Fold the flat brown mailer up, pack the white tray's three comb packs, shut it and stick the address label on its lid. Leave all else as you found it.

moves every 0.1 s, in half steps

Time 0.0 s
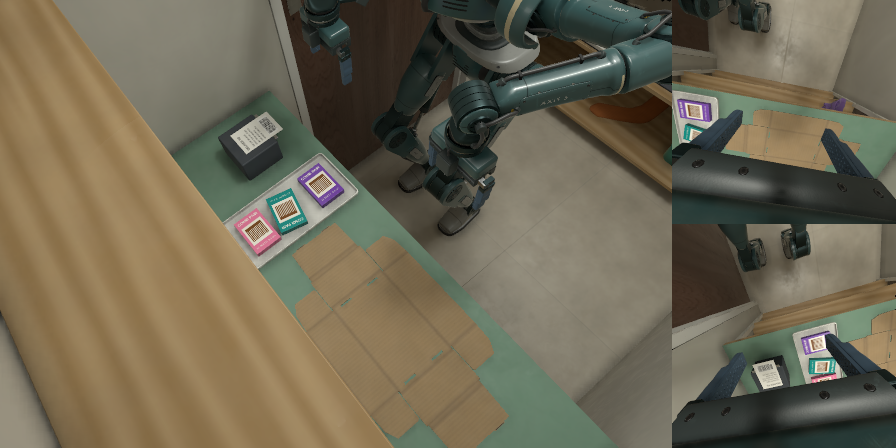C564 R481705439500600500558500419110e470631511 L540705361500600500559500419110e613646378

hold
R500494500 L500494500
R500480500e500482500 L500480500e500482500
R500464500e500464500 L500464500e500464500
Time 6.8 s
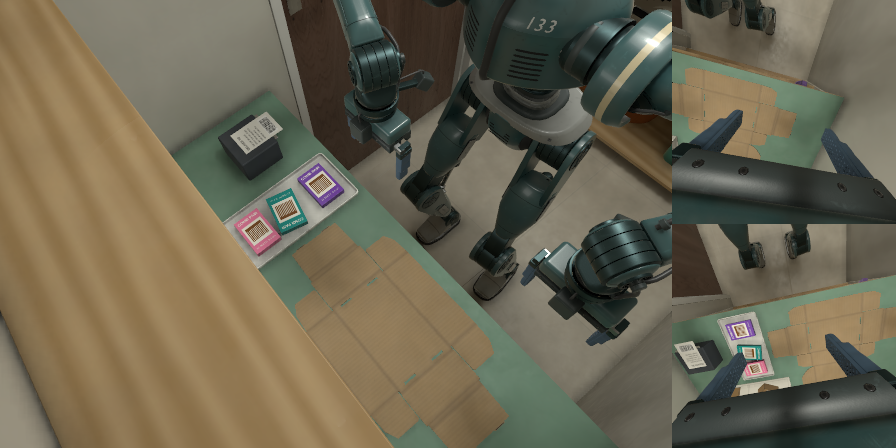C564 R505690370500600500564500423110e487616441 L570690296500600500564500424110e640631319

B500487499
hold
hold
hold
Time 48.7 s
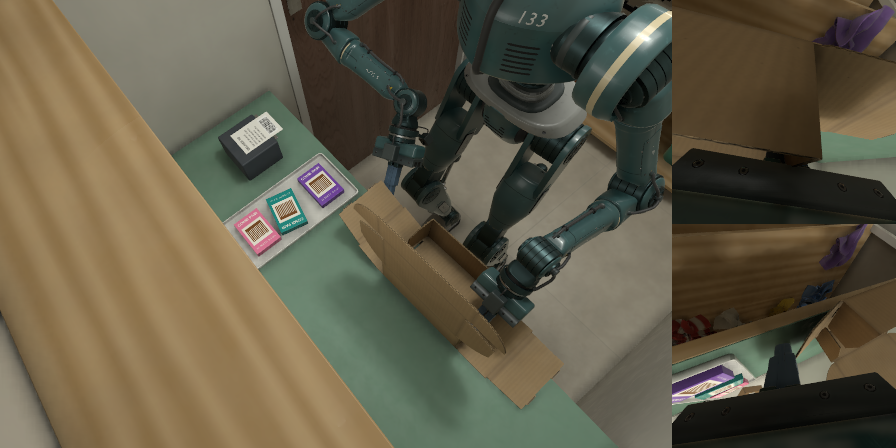C564 R510758386475565428580472447000e476713483 L549763306451577459565500424003e636737371

R527432465495492493500
R529436459497492492500
R529450451502496489500
R529460442511500485540e498492414
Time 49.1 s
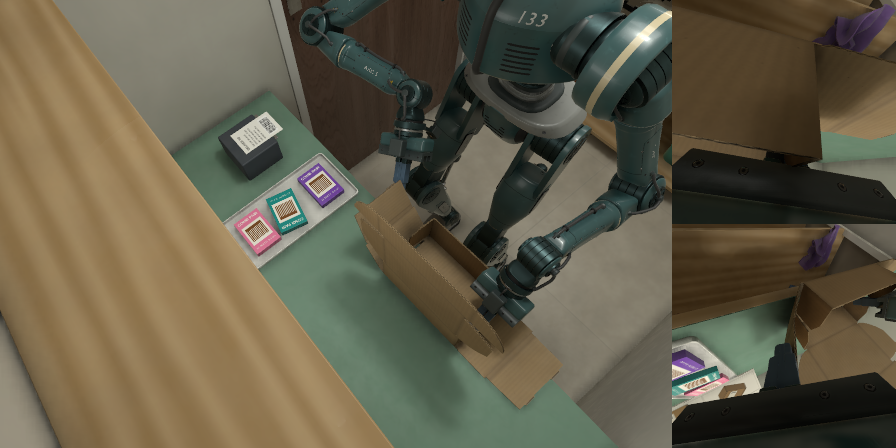C564 R516745378482565426581466451000e474711473 L549763307451577459564500423003e636737371

R524470438518504486540e501488401
R517478437522506488540
R502492436533512487540
R487502440542516487532
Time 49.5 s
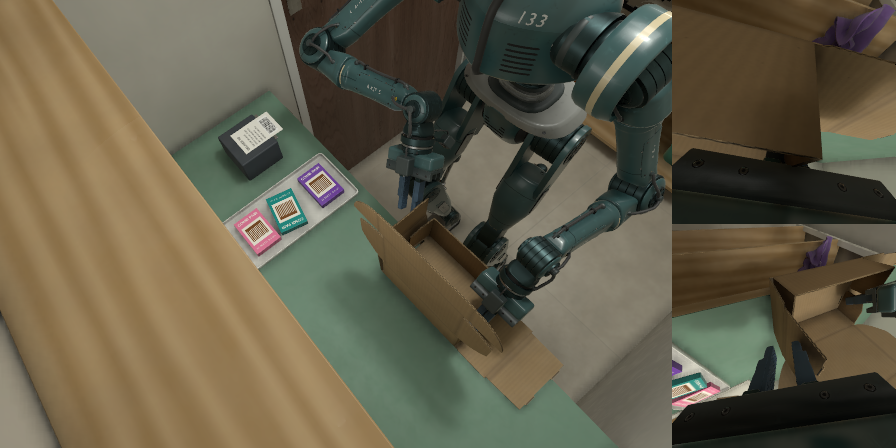C564 R519740364486579440574469441027e476708451 L549763307451577459564500423003e636737371

R490504464529510492500
hold
R500500500501500499500
hold
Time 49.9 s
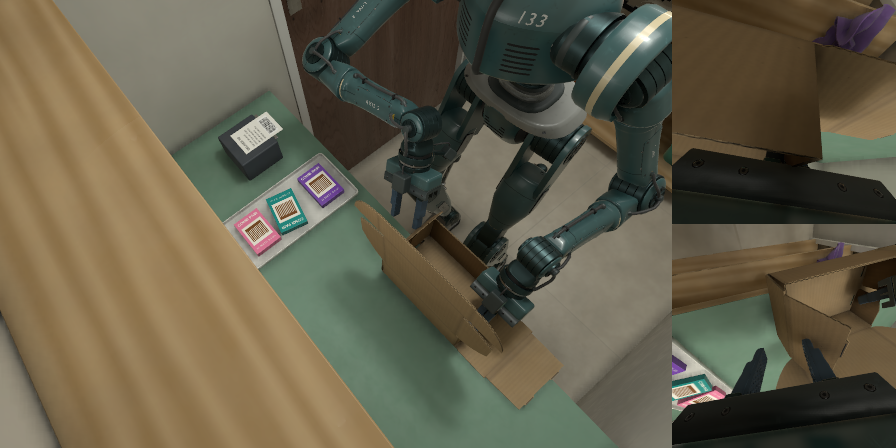C564 R518740360486587452571474434050e478705444 L549763307450577459563500423003e636737371

hold
R496516475516508506522
R492530455530514514500
R494538448530514517500
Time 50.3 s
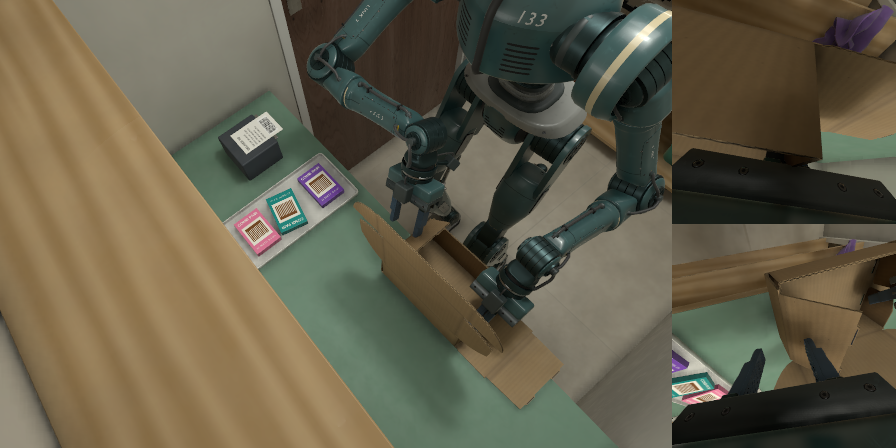C564 R517743356480590462568485429060e482704435 L549763306451577459564499423003e636737371

R492540452522512517506
R494542462512508514500
R496546472506504508484e527500473
R496550483502502504500
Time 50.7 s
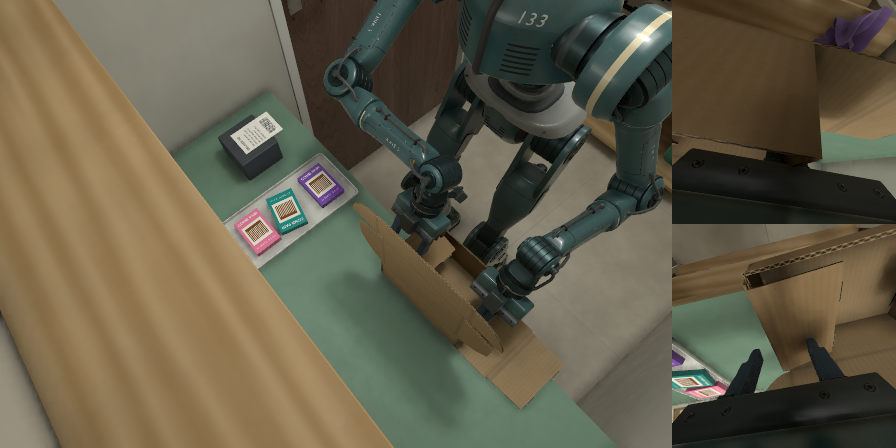C564 R517751348470592474565499424057e491703424 L549763307451577459564499423003e636737371

R495550490500502503487
R497546497
R497538503500500500487
R495530506
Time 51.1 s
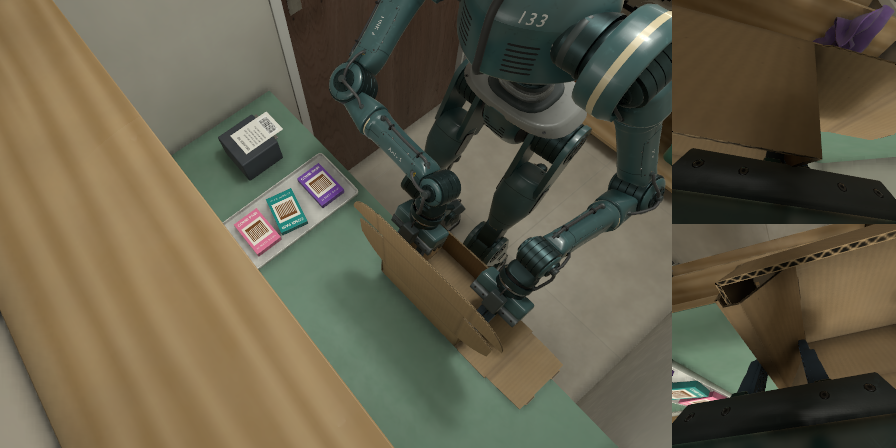C564 R516760347468591474564500423036e493706425 L549763307451577459564500423003e636737371

R496524504500500500485
R495514506499500501500
R497504503497498500490
R497498503499500501490
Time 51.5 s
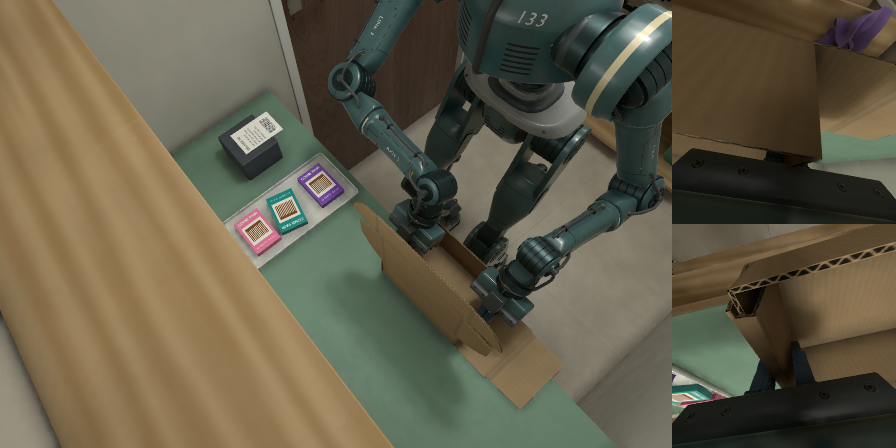C564 R514762349467591473564500423018e492707427 L549763307451577459564500423003e636737370

R499494501497500503491
R501492499
R503496497
R504508496
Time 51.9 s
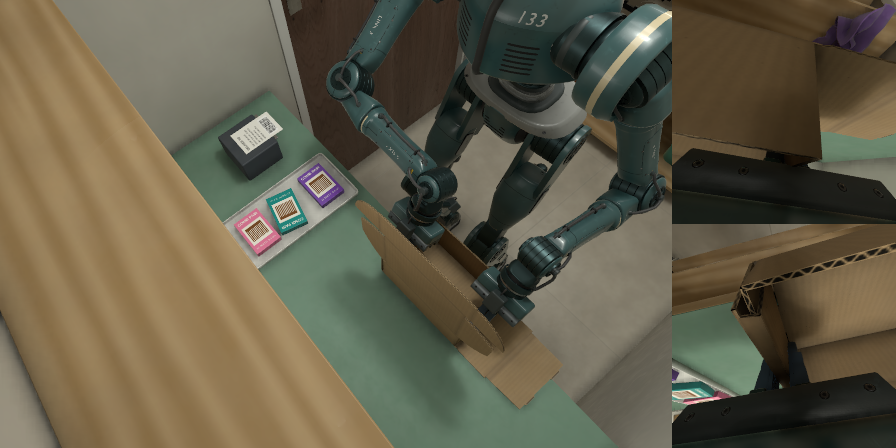C564 R514761350466590473564501423013e491707427 L549763307450576459564500423003e637737371

R504518496
R504528496499500499507
R503538497
R503544497
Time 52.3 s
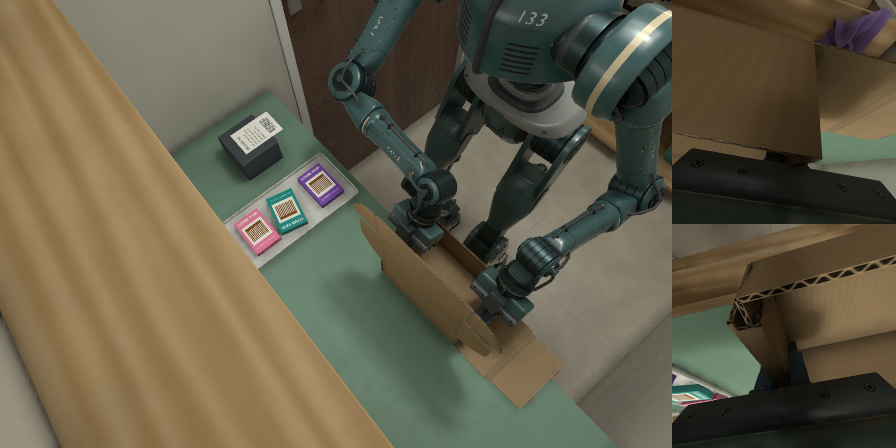C564 R514764349466590472564501423013e492708427 L549763307452578460564500423003e636737370

R504544498e506510503
R504532498e504506501
R504528498
hold
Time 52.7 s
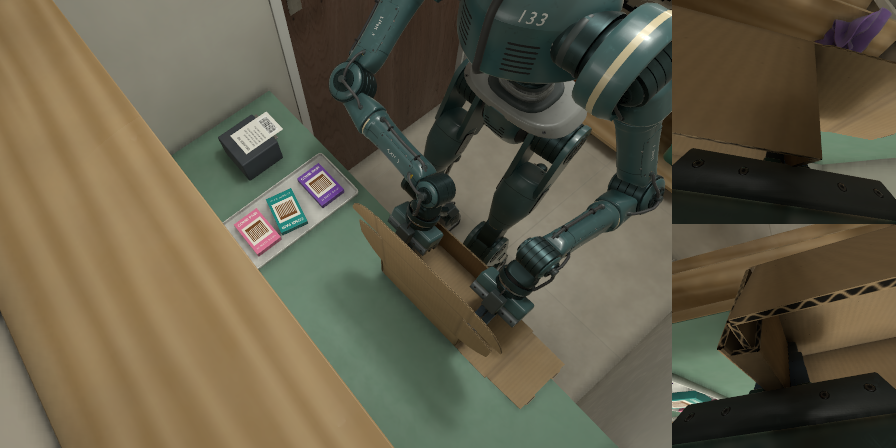C564 R514766349466590473564501423013e492708427 L549763307452578460564499423003e636737370

hold
R503518497497500500490 L500508503499502501528
R501510496 L503496503500500500500
R501508496 L510472507505500494500
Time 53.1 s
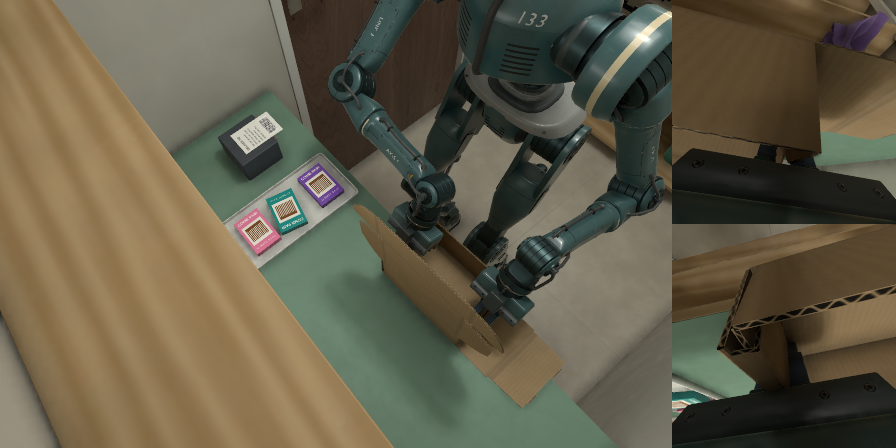C564 R514766349467590473565501424012e492708427 L550763307453579461564500423020e636737370

L515444511509500490500
L516432515512500487500
L523436513512502487470
L540456498511504494500
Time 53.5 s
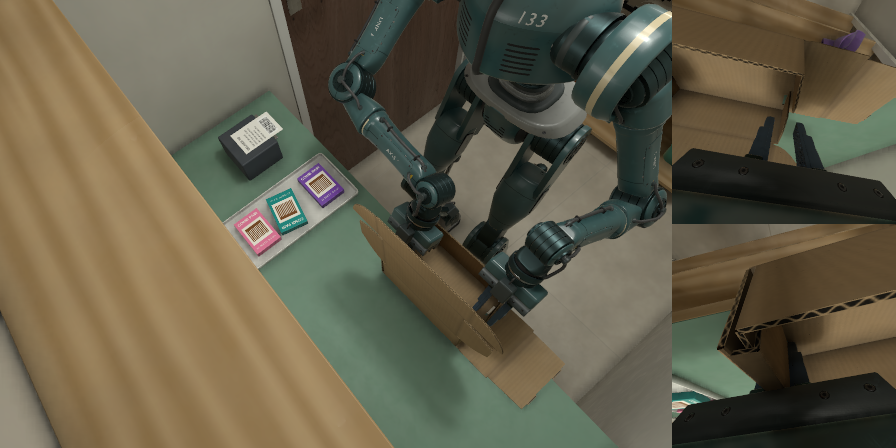C564 R514766349467590472564500424012e492708427 L554748310460586468564500423023e634736362

L556478483510508504500
L571498473510510512500
L579508467509510517500e560484536
L582520470507510520500e554486547
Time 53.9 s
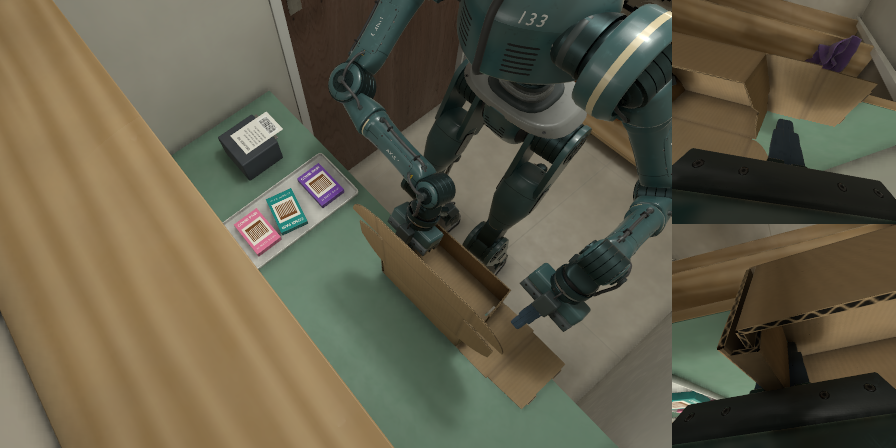C564 R514766349467590472564500424012e492708427 L570748304450584477557512419000e645732365

L577530478504512520500e546488553
L577542487502512521500
L575550495501510523500
L572558498499510521500
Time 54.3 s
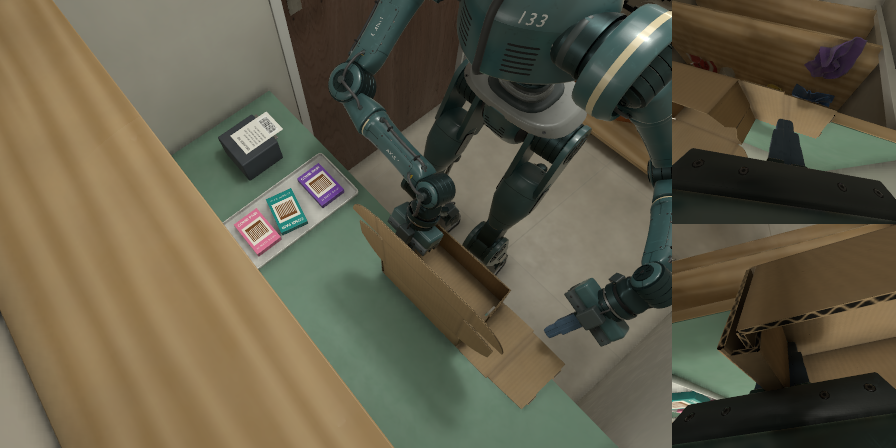C564 R514766349467590472564500424012e492708427 L585756302437576483549521415000e653729377

L562564497499510518500
L538576494495506514500
L517582491493502510500
L504556493
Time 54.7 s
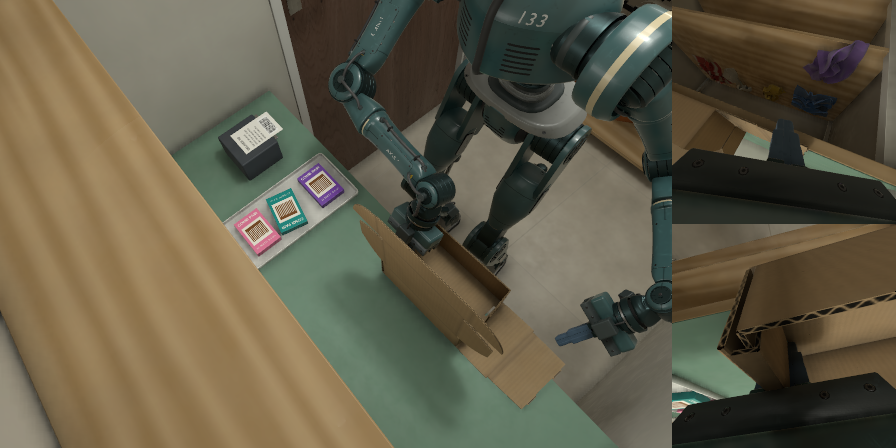C564 R514766349467590472564500424012e492708427 L594773301427567484542525412000e653730382

L500520497499500501500
hold
hold
L478500480
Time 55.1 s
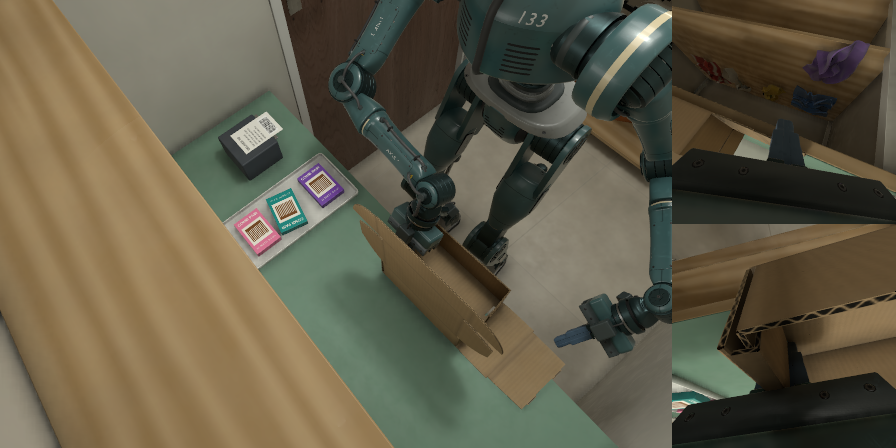C564 R514766349467590472564500424012e492708427 L594774301427566484542524412000e652731383

L457500464
L450500457501498499500
L457496464
R501508499 L481474482e491504481
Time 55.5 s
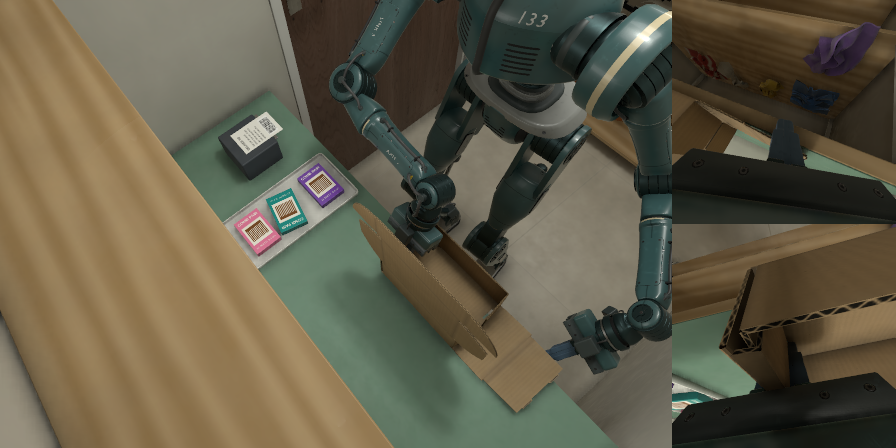C564 R513766349466590473562500422012e493708427 L584773293427567484542525413000e647733374

L506452503501502501500e510494498
L509436511503504503500e518488498
L498428511506506505500
L482428519509508505500
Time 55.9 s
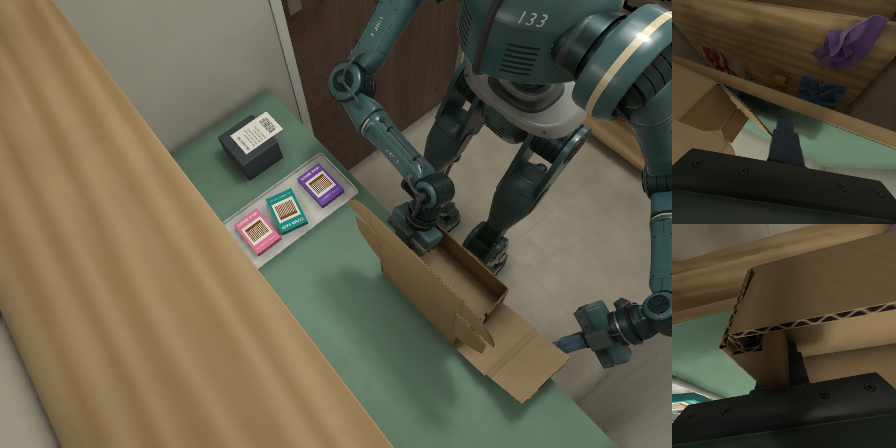C564 R514766349467590472564499423012e492708428 L585759295425566488539528412000e650731373

L474434525507510504500
L469440531509510502500
L465444533510506501500
L456452536510502495500
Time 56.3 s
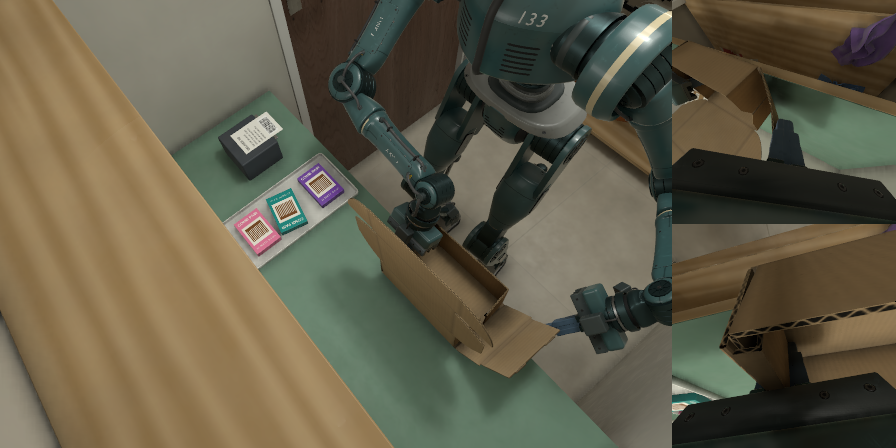C564 R514766349467590472563499423012e492708428 L578746302425566496534534412000e652729369

L449462538509500487540
L445472534509496481540
L443480527509494476540
L438492511510490466538e464488418
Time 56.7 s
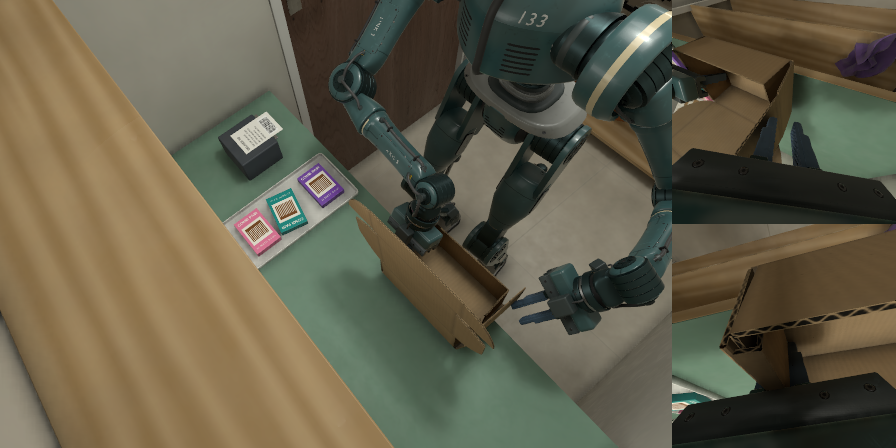C564 R514766349467590473563500423012e492708427 L568740308434575498541534415021e650727361

L440502497507486460500
L464504492502490472500
R501508501499498501500 L490502496501496490500
hold
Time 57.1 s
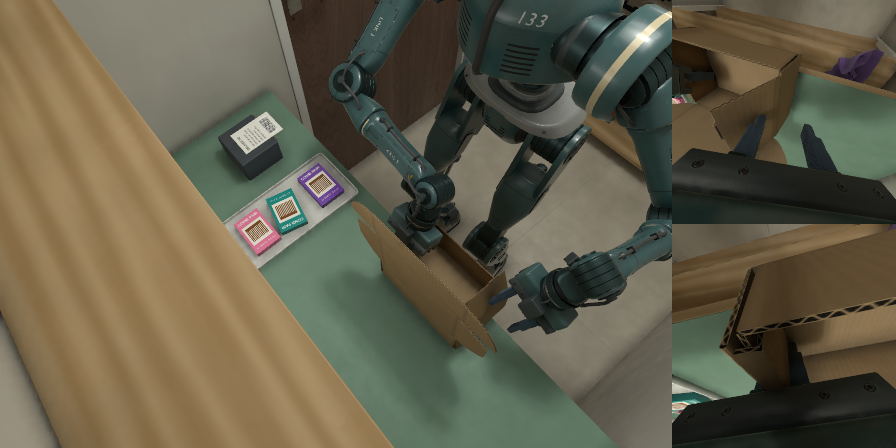C564 R514766349467590473563500423012e492708427 L560740307451587497553526419050e643724347

hold
L473512500488496486522
L450522498478490471500
R503508500 L443528497473488473500
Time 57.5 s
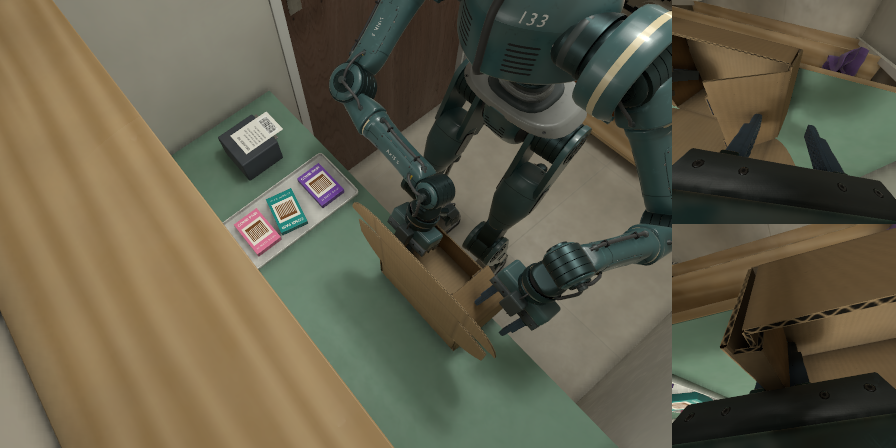C564 R513766349466590473563500422012e492708427 L554743307463592485558511420065e639724343

L450534498477490484506
L462542500484492494500
L472546501491496498485
L483550501497498500500
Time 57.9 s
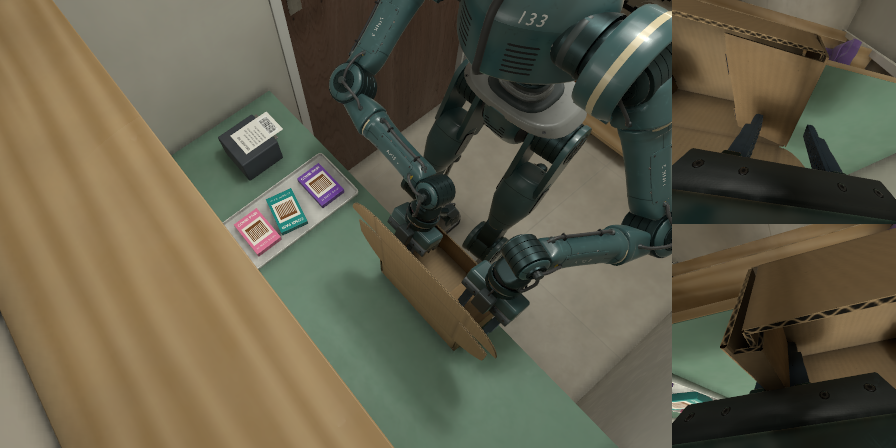C564 R513766349466590473563500422012e493708427 L546751308469592475562499422056e631726342

L491550498499498501487
L499548499
L501542496500500500486
L505532494
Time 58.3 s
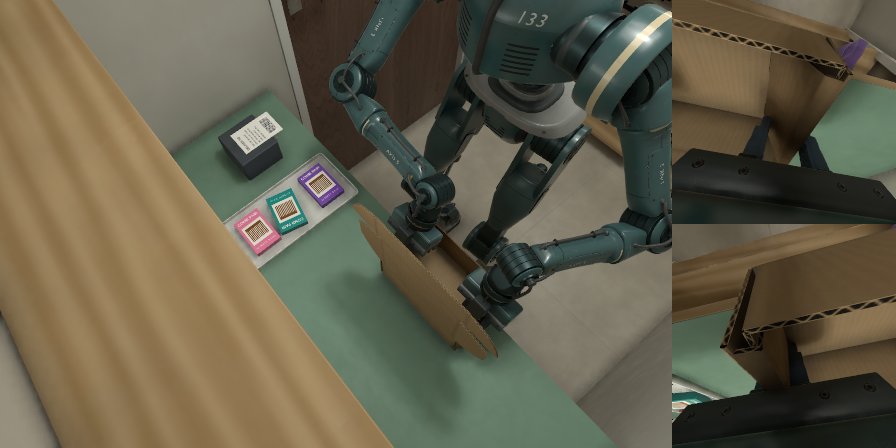C564 R514766349467590473563500423012e493708427 L546760307468591474563500422034e632728345

L507522493500500500486
L507512493499500501500
L507508493499500501490
L508502491497500500490
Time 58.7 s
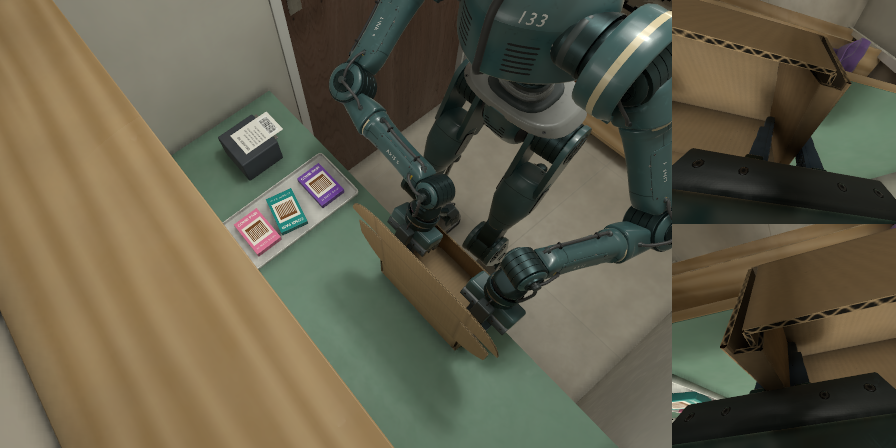C564 R514766349467590473564500423012e493708427 L547761306466590475563502422027e634728346

L508498491494500500490
L505498491493500499490
L505500491494502497490
L504512493496502496490
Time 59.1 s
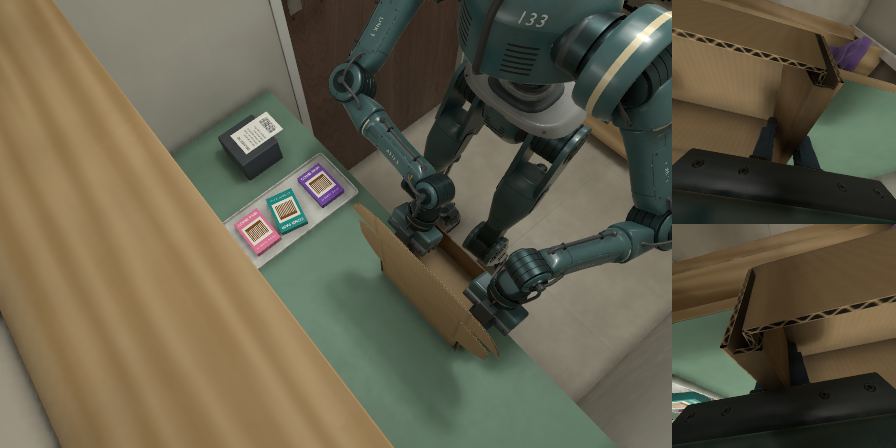C564 R514766349467590473564500423012e492708427 L547760305464590474562503422021e635727346

L503524494496500496490
L504536496496500496490
L504548496
L504558496
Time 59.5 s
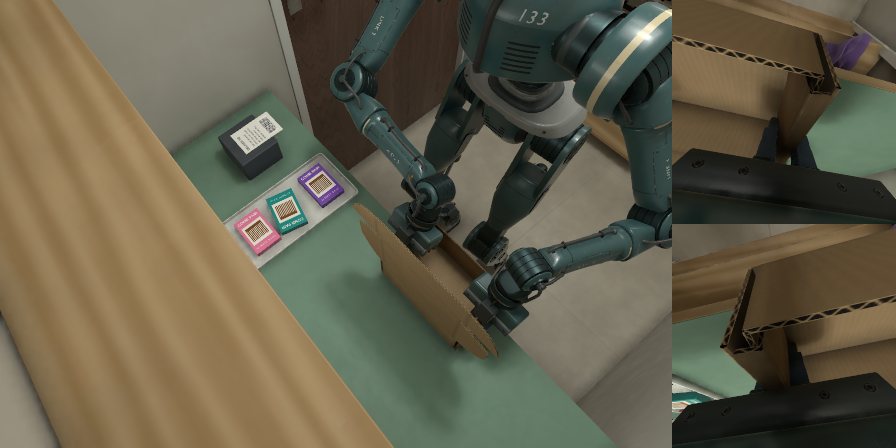C564 R514766349467590473563500423012e493708427 L548762305464589472563501422014e636727347

L501564499
L497536500
R499502499500500500500 L499502499500500500500
hold
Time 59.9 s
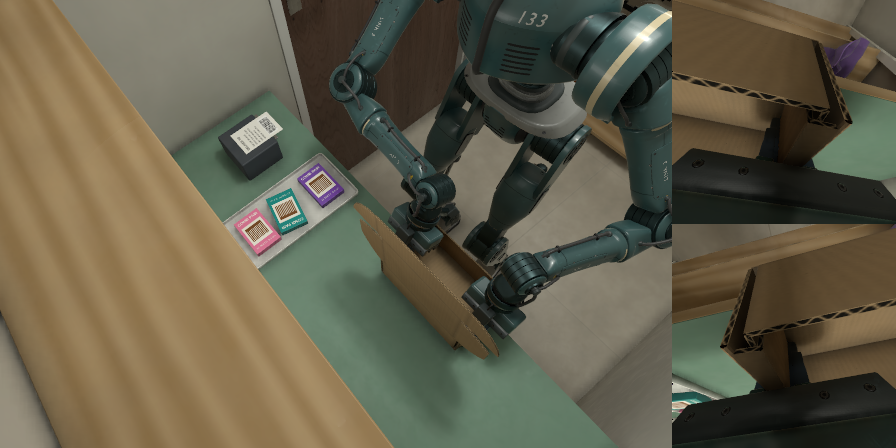C564 R514766349466590473563501423012e493708427 L548766305466590473563500422013e635728347

L499500499
hold
hold
L497512500499502501497
L496522502
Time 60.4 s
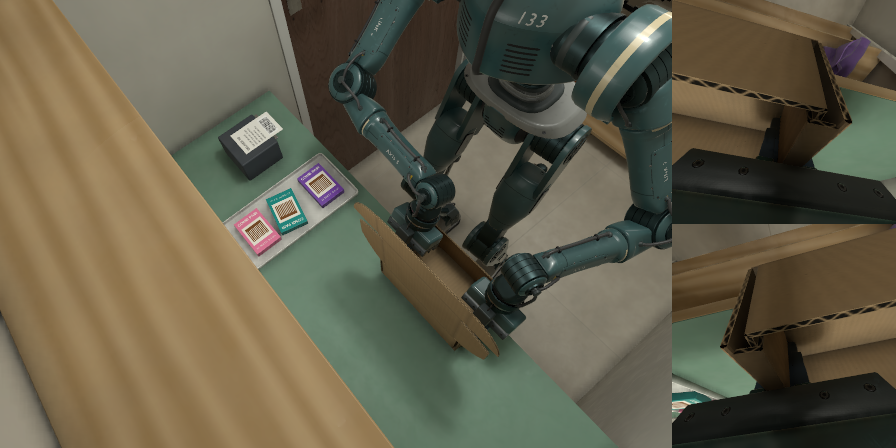C564 R514766349467590473563500423012e493708427 L548766304466590473563500422013e635728347

L496526502
hold
L499526501
hold
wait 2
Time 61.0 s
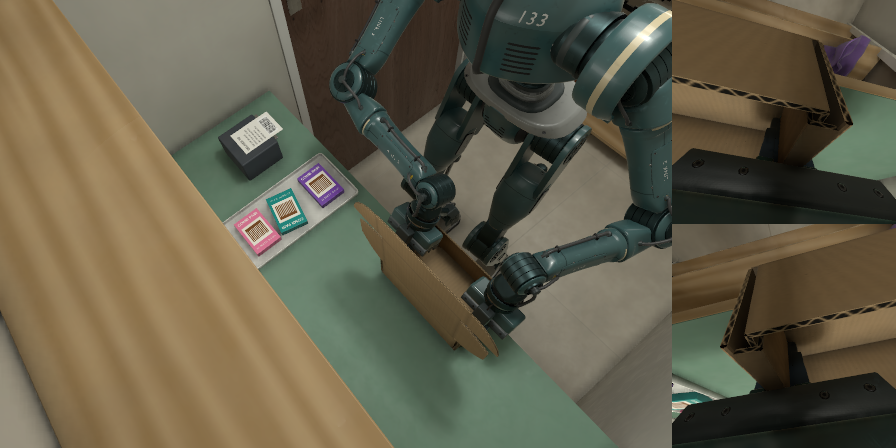C564 R514766349466590473563500422012e493708427 L548766305466590472562499422013e635728347

R500502500500498500518 L499514501
R501494501500498500528 L500504500
R515462511 L499502501
R528422520
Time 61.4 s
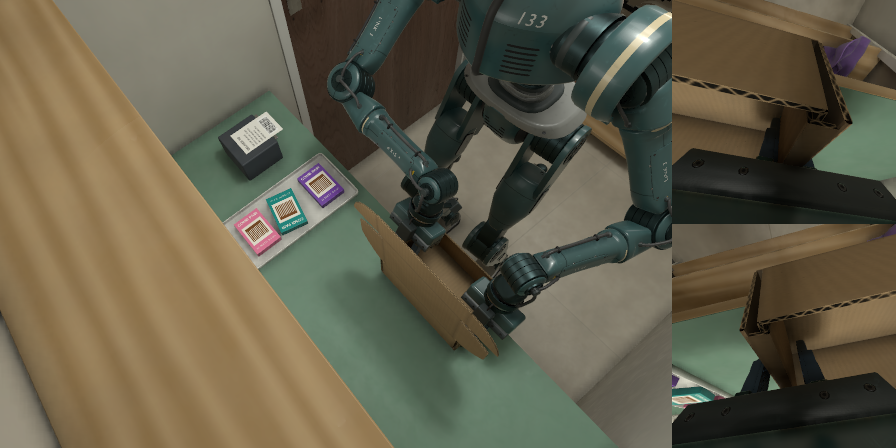C564 R515763350467591473564501423035e492708427 L548766305466590473562500422013e635728347

R532402524
R527406530500504500500e487472491
R503430544500518497500e480482507
R477458563500534494500e474500528 L493502499
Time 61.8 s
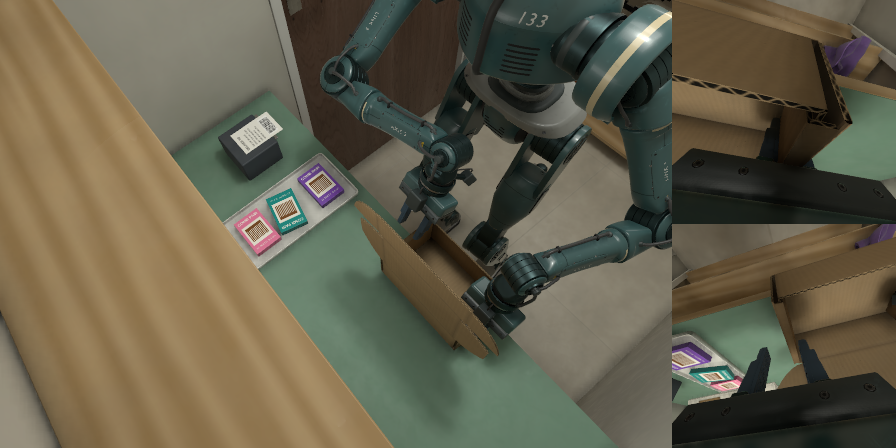C564 R520744357466591474560500420040e488703427 L548766305466590473562500422013e635728347

R454480580500546492500e462502547 L469500496
R441494587500554489500e447486555 L442500493
R437500589500558489500e439468561 L429500492499500501500
R436504591500560489540e438458565 L426500492
